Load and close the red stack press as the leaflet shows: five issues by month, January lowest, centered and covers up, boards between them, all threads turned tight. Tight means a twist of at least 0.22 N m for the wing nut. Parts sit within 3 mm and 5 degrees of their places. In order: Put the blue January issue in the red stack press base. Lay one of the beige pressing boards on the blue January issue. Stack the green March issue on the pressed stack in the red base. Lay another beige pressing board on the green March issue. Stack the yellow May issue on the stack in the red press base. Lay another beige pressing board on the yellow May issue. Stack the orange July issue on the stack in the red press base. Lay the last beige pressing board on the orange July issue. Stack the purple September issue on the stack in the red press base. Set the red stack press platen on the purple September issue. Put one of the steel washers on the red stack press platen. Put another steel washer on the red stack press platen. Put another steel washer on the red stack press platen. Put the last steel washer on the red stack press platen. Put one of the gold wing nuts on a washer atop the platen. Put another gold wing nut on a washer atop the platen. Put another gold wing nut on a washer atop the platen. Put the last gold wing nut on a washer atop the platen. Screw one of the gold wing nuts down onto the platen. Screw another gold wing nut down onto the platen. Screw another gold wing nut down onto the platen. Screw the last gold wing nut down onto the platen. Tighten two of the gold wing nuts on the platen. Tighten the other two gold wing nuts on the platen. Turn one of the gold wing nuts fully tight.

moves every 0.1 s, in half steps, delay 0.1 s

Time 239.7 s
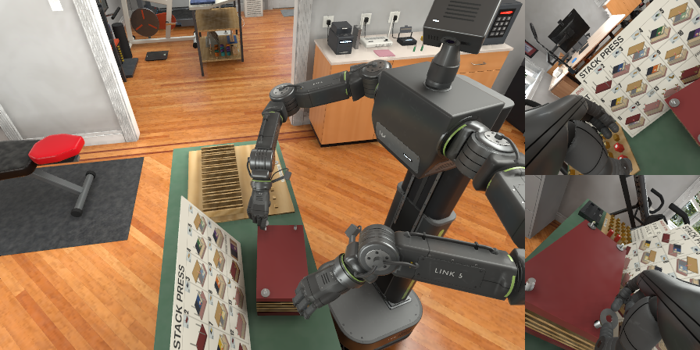C542 R500695408504600498483499401010t515523591i515553592m505538554r491536548l482535544e520641504 L527661330500600500598500519034t512484604i517438606m504438605r489437602l477435592e623613317

R501508502
R501510502
R501510502
R501510502
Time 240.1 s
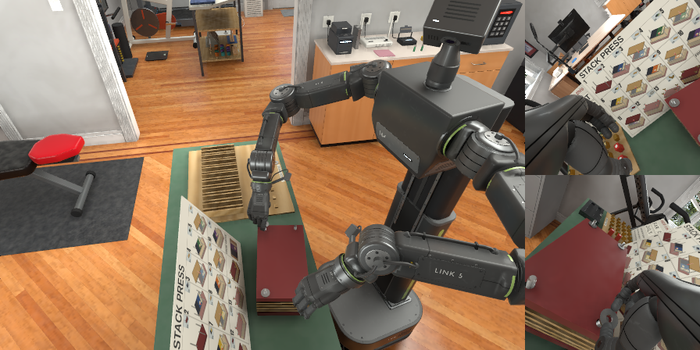C542 R500696408504600498483499401010t515523591i515553592m505538554r491536548l482535544e520641504 L527661330500600500598500519034t512484604i517438606m504438605r489437602l477435592e623613317

R501510502
R501510502
R502510503
R502510503
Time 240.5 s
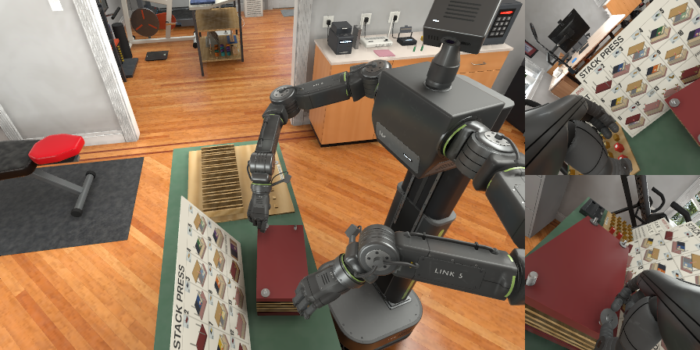C542 R500698408504600498483499401010t515523591i515553592m505538554r491536548l482535544e520642503 L527661330500600500598500519034t512484604i517438606m504438605r489437602l477435592e623613317

R502510503
R502508503
hold
R502502503
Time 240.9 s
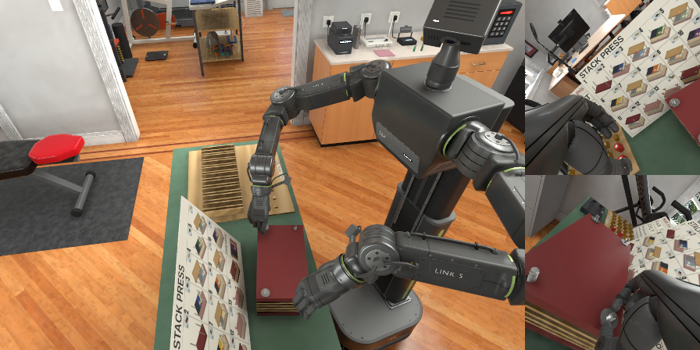C542 R500700408504600498483499401010t515523591i515553592m505538554r491536548l482535544e521643503 L527661330500600500598500519034t512484604i517438606m504438605r489437602l477435592e623613317

hold
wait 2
Rt500502499i500498499
Rt501500500i500499500
R502498503t500499500i500501500
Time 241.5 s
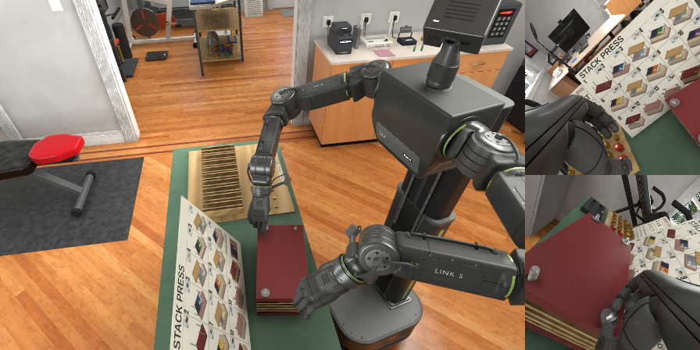C542 R500701408504600498483499401010t514523591i515553592m505538554r491536548l482535544e521643503 L527661330500600500598500519034t512484604i517438606m504438605r489437602l477435592e623613317

R501496502t500498500i500502500
R502488503t499497500i499503500
R502474506t499495500i499506500m500500502r500500501l500500501
R503454519500498500500i499506500m500499504r500498503l500500502
